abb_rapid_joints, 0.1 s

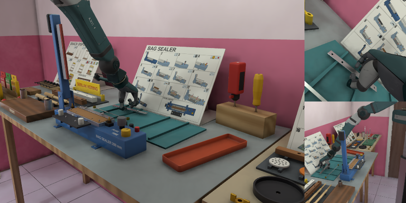R joints 41 105 41 -4 3, 569 -420 812, 3 2 -100, 72 -69 0, 12, tips 18 27 107, 17 66 108, 7 43 73. Torso joints 936. Base. Camera -499 -459 1138, 96 -5 -26, -6 -100 -1
MoveAbsJ [41.0,105.3,41.1,-3.6,3.4], vmax, fine, tool0;
g_MoveTo 12.4;
Set_thumb [18.0,27.2,106.8];
Set_index [17.4,65.8,107.8];
Set_middle [6.7,43.4,73.4];
Set_torso [935.8];
Set_base [0.0,0.0,0.0];

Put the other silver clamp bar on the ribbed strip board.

MoveAbsJ [41.0,104.8,41.8,-3.8,3.4], vmax, fine, tool0;
g_MoveTo 12.3;
Set_thumb [17.9,27.3,106.9];
Set_index [17.9,65.4,107.9];
Set_middle [6.7,43.8,73.3];
